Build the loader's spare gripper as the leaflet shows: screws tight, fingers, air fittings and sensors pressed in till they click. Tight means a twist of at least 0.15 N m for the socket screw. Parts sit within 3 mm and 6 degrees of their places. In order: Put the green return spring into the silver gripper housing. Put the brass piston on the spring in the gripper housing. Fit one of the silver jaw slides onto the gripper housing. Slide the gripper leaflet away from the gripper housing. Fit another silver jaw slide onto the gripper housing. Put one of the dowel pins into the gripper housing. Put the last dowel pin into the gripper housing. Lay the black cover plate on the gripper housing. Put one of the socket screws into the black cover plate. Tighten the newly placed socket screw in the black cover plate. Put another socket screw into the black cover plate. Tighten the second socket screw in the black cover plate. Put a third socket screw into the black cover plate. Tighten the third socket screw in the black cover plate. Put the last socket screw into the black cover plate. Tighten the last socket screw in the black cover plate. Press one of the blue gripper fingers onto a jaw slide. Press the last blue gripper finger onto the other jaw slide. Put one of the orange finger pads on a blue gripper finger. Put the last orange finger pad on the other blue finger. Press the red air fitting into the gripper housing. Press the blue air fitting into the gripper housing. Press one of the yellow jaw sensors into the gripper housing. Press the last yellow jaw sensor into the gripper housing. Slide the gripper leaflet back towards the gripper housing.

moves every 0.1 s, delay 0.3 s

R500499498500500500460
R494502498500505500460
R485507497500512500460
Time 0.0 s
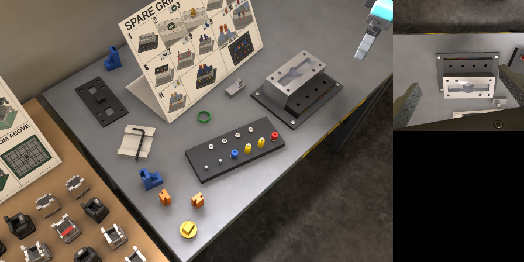C557 R601644404500600500441500419110

R471515496500522500469
R458522495500532500500
R449528493500540500500
R443531493501545500500
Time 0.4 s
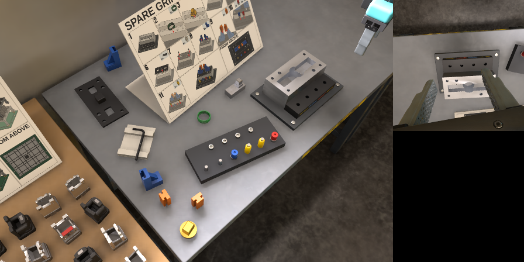C557 R598645403500600500435500424054

R441533492501547500500
R440533493501548500500
R440533493501548500500
R440533493500547501500
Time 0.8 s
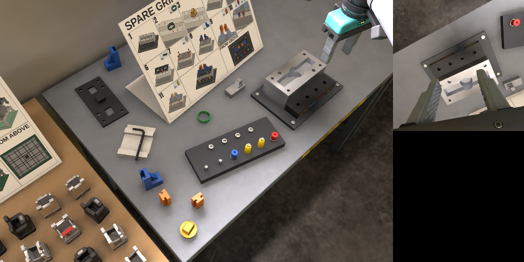C557 R579656401500600500406500465052

R440533493500547501500
R440533493501547501500
R440533493501548500500
R440533493501548500500
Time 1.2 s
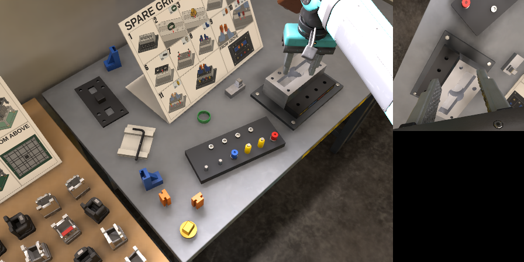C557 R562666400500600500401500512052

R440533493500548500500
R440534493500547501500
R440533493500547501500
R440533493500547501500
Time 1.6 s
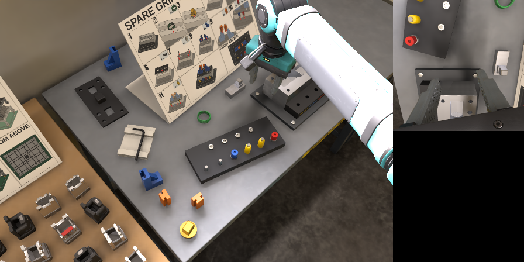C557 R540679398501600500426500567052

R443531493500545500500
R449528494500540500500
R459522495500533500500
R469516496500525501500
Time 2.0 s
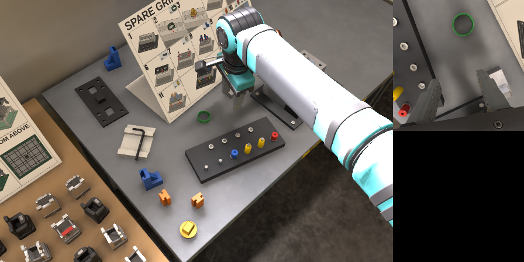C557 R520690396500600500471500596052

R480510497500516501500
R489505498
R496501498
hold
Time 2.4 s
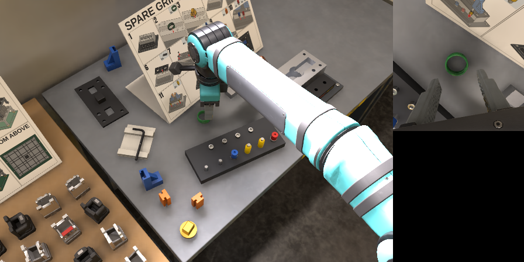C557 R509697395500600500501500600052

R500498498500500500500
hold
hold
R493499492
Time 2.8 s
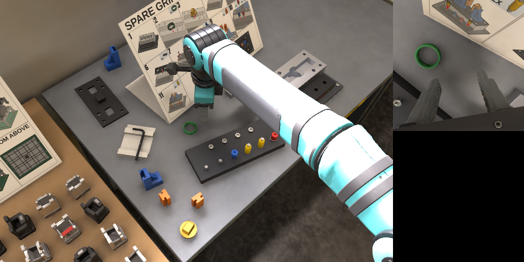C557 R507698395500600500506500600052

R485499484
R476498475
R471498471
R474498474
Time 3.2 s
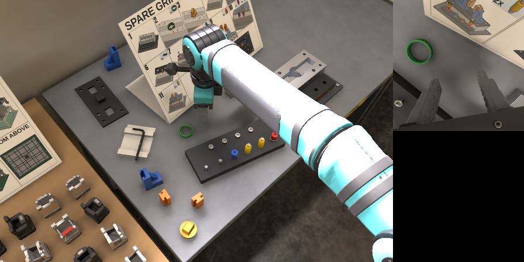C557 R506698393500600500506500600052

R479499479
R488499487
hold
hold
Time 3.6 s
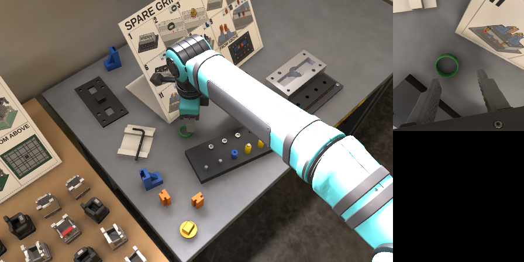C557 R497698385500600500506500600052

hold
hold
hold
R500498498
R500497498
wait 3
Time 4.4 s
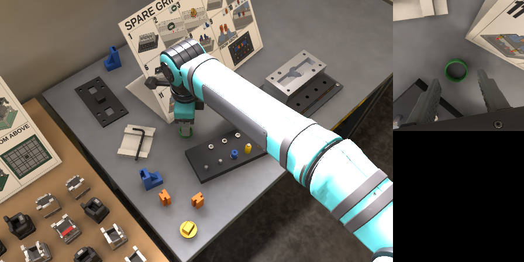C557 R495698383500600500506500600052

R500507497
R499515497
R498521497
R498520498
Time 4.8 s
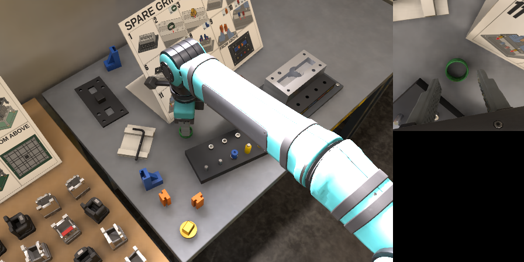C557 R495697383500600500506500600052

R499513498
hold
hold
hold
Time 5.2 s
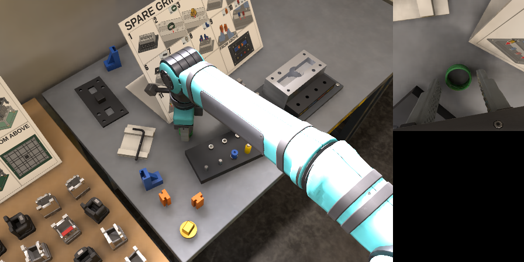C557 R495704383500600500506500600052

R501498499500500500460
R501498499500500500460
R500498499500500500460
R500498499500500500490
R500499499500500500490
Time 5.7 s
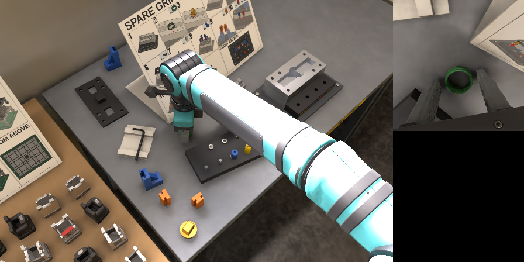C557 R495705382500600500506500600039

R500499499500500500490
R500497499
R500488499
R501477499
R506463501500496500500
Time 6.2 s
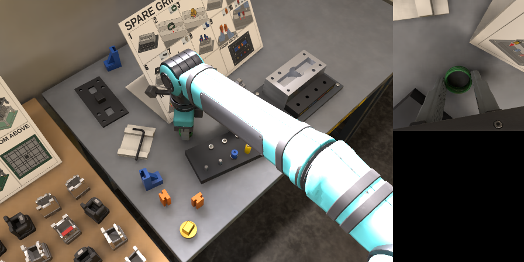C557 R495705383500600500506500600036

R512455504500490500500
R524453511500480500500
R536457517500470500500
R546465522500461500500
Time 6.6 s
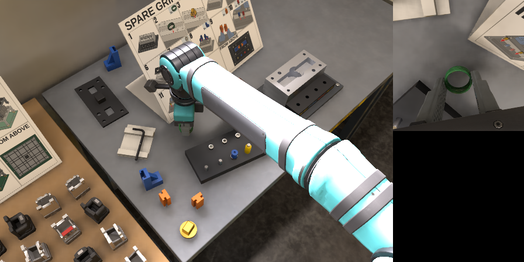C557 R496696383500600500502500600036

R552473525501456500500
R555481526501453500500
R556487527501452500500
R556491527501452500500
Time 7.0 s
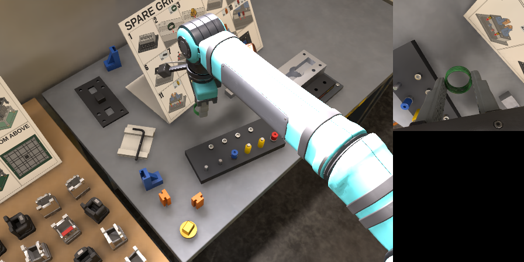C557 R507684389500600499470501595036

R556495527501452500500
R556497527501452500500
R556498527500452500500
R556499527500452500500
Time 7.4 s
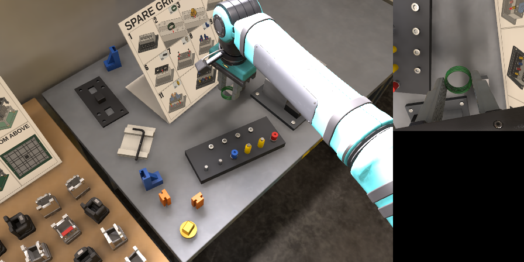C557 R527680399500600500420500560036

R556499527500452500500
R556500527501452500500
R556500527501452500500
R555501526501453500500
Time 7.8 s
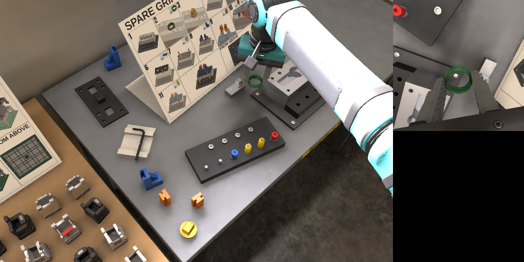C557 R543680407500600499401500517036

R552503525501456500500
R545505521500462499500
R535506517500470499500
R522508510500481499500
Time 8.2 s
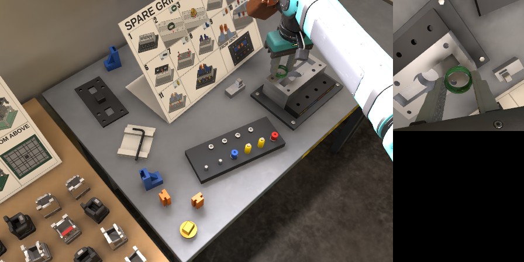C557 R561681417499600500407499463036

R512508504500490500500
R504507500
R502503499
hold
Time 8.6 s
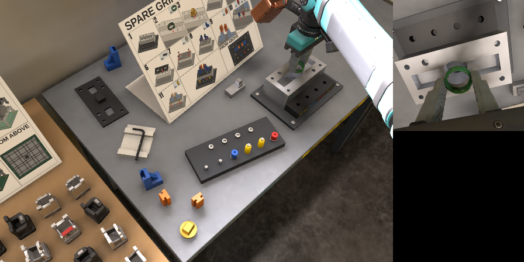C557 R572683422500600500424500435036

hold
R500498499
hold
hold
hold
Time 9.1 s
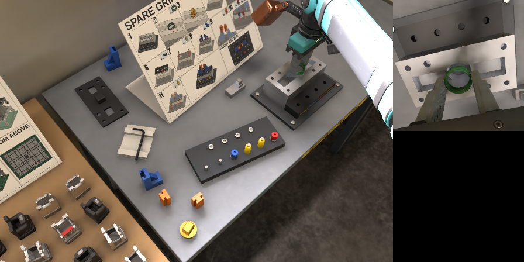C557 R573685423500600499425500434036

R500499498
R500501498501499500500
R500503498
R500504499
R500504499500500500500
R500505499
R500505499
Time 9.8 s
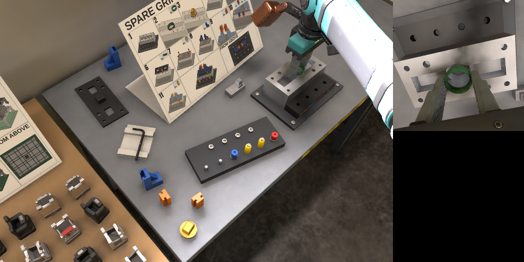C557 R573686422500600500426500433036

R500505499
R500505499
R500505498
R501505498
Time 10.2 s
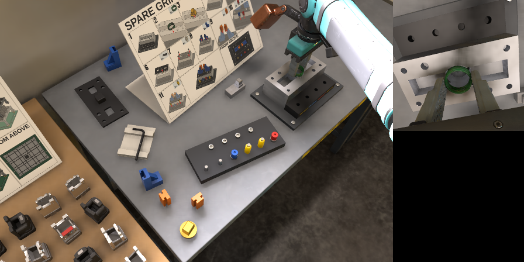C557 R573688422500600500425500433036

R501505498
R501505499
R500505499
R500505499
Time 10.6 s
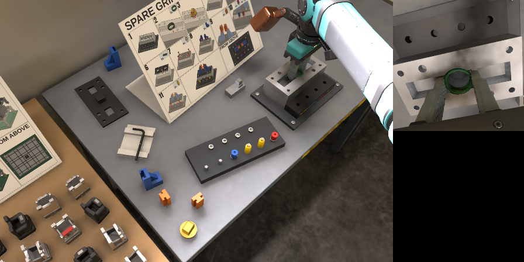C557 R573690422500600500425500433036

R500505499
hold
hold
hold
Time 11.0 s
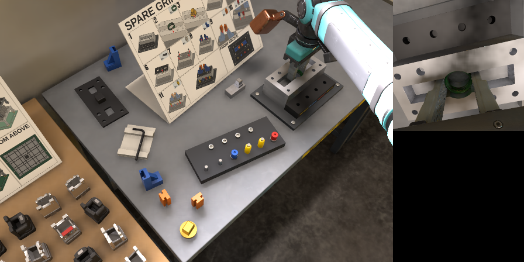C557 R573693422500600500425500433036

hold
R500498498500500500510
hold
hold
R500499499
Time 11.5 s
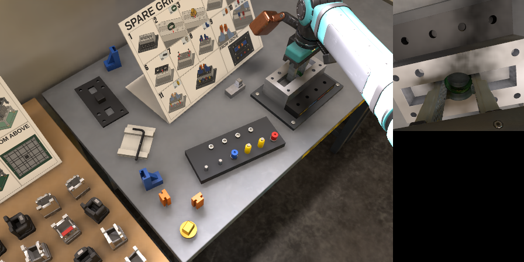C557 R573693423500600500425500433036

R500493499
R500482499
R500472499
R500467498
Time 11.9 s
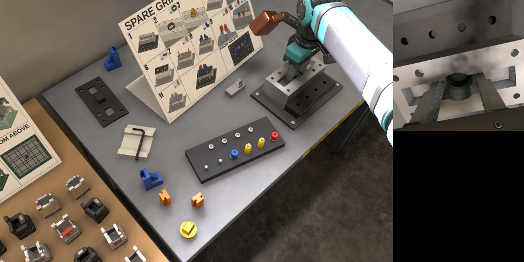C557 R573693422500600500425500433046

R497471494500502500500
R491478486500505500500
R482485473500509500500
R472489459500514500500
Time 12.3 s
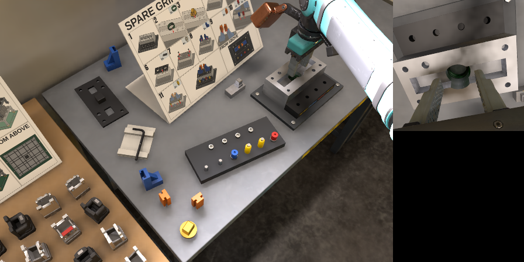C557 R573684422500600500425500434046

R464492448501517500500
R460494442500519500500
R459495440500520500500
R459496439500521500500
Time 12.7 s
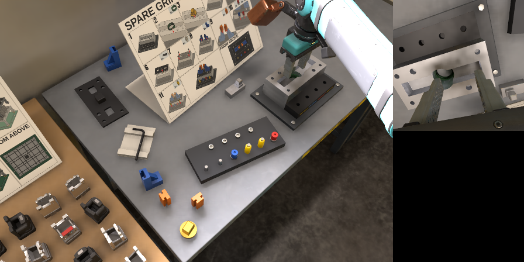C557 R567681414500600500419500442046

R459497439500521500500
R458497439500521501500
R458498439500520501500
R458498439500521501500
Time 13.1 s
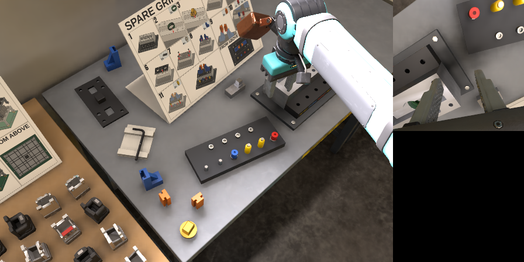C557 R552679392501600500406501465046

R458498439500521500500
R458499439500521500500
R458500439499520500500
R458500439500520501500
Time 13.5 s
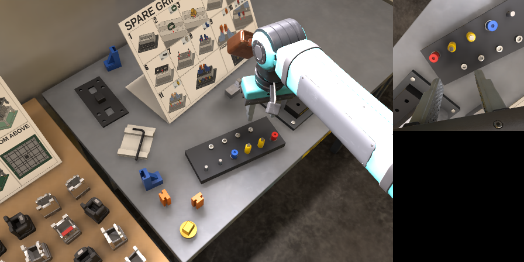C557 R540679375500600500401500485046

R458500439500520501500
R459501439500521501500
R459503440499521501500
R459506440499521501500
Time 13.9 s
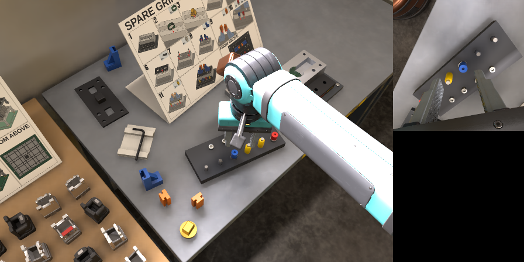C557 R526680355501600501400501509046

R458509440499520500500
R459513440499520500500
R462518445499518500500
R467524453500516501500
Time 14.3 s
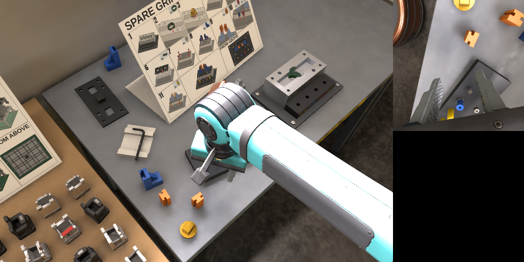C557 R510682333500600501406500535046

R475526465500512501500
R485525478
R493519489
R498511496499501500500
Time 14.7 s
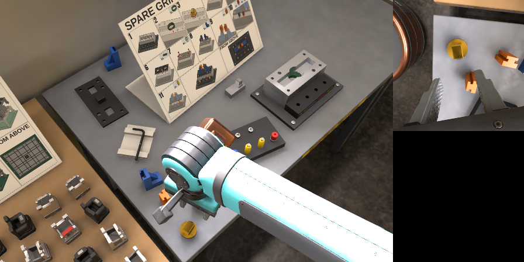C557 R500687318501600501414500551046

hold
hold
hold
hold
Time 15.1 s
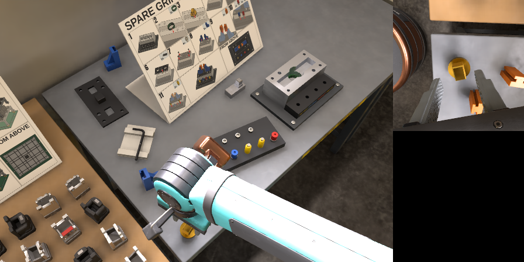C557 R497694314500600500416500555046

hold
R501499500
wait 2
R501506501500500501485
R501512501
R501519501
R501521500500499500500
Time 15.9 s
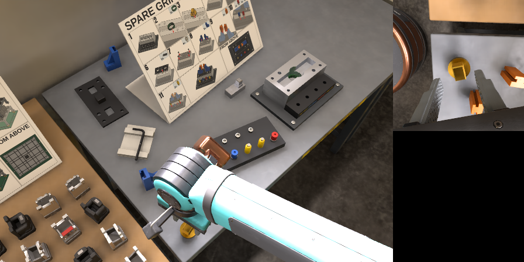C557 R497694315500600500416500555045

R501520500
R501516500
hold
R501504499
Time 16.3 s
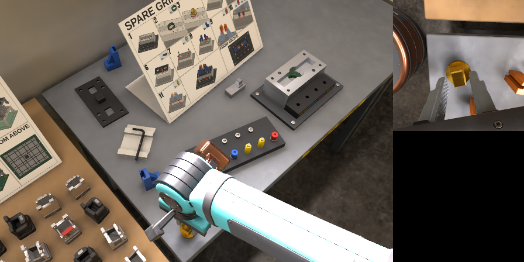C557 R497701315500600500416500554031

hold
hold
hold
R501499500500500500469
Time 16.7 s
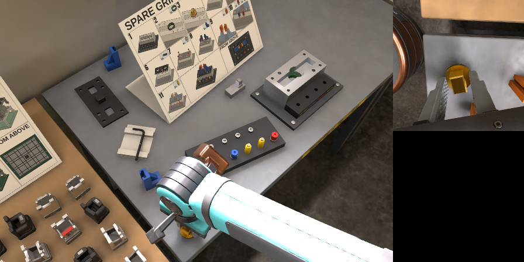C557 R497704315500600500416500554031

hold
hold
hold
R500499499
hold
